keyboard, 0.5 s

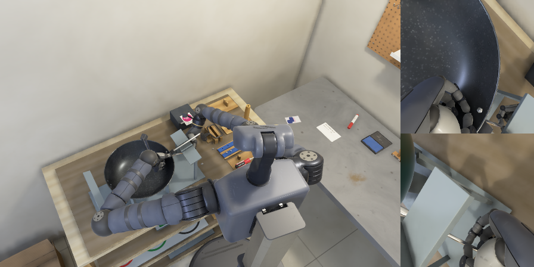R -22 1383 968, 13 40 -91, -66 72 22, 0, tips 18 42 105, 19 56 107, 7 45 63, -11 43 56, -22 42 51. L -128 1313 894, 69 50 52, 64 -76 -11, 0, tips 18 -36 106, 19 -54 108, 6 -44 65, -10 -41 58, -22 -41 52. Base. Camera 1478, 1 78 62, 100 -2 0

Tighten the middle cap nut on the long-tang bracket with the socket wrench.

R> d5 f1 s1 L> a4 r2 s1 i7 e3 j7 z5 thumb 0 6 2 index 0 -8 2
